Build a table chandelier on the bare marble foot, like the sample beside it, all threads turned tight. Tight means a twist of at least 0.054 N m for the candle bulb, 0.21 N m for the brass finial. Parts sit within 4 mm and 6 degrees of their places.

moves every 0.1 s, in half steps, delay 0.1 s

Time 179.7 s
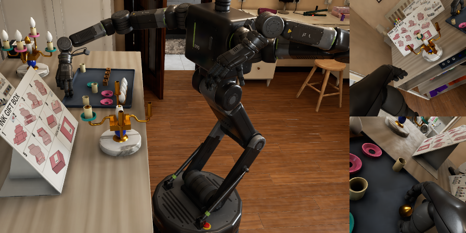C532 R386692608500600501515501401046t515516625i523577626m506578625r490541566l478540559e444621664 L550617493499600500598501522096t515512623i521394624m504394625r487393622l472396602e649585506

Rt500512500i500487500m500488500
Rt500512500i500489500m500488500
Rt500503499i499499499m500499499
Rt501505498i499500499m500500499r500500498l501500499
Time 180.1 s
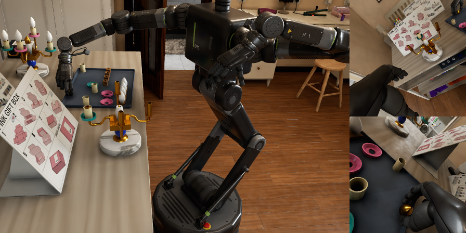C532 R386692608500600501515501401023t515527625i524564626m506566626r490541566l478540559e444621664 L550617493500600500598501522096t515512623i521394624m504394625r487393622l472396602e649585506

Rt501510497i499498499m500498498r500500497l501500497
Ri500495499m500496498
R501492496500498500500t501509498i500493498m500493498r500500497
R506476494500496500500i499492498r500500497l500500498
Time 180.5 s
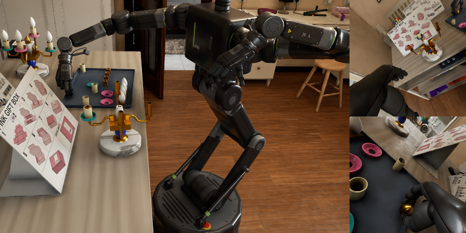C532 R386692608500600501516501401022t515529624i524565625m507566624r490540563l479540556e444621664 L550617493500600500598501522096t515512623i521394624m504394625r487393622l472396602e649585506

R518458483500488500500t500510498l501501498e499474510
R537444472500478500500t500510497i499494499r500500497l501501498e498466514
R553436460498468499500t500511497l500501498e495466509
R562434453500462500500m499496499r500501497l500500498
